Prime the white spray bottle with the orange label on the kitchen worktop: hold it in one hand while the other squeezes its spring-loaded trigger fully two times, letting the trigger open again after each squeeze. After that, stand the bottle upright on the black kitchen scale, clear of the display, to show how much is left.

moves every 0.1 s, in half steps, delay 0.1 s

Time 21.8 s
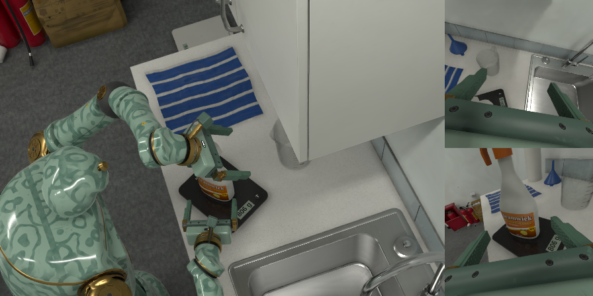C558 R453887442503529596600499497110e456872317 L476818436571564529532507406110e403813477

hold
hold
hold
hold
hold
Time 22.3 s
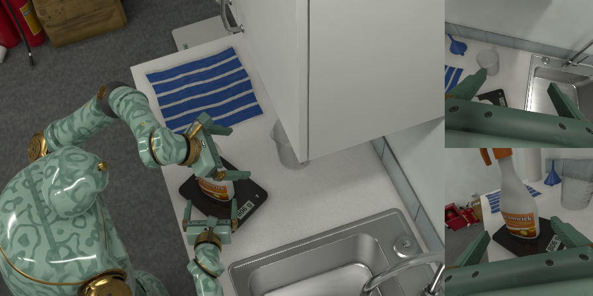C558 R453887442503529596600499497110e456872317 L476818436571564529532507406110e403813477

done
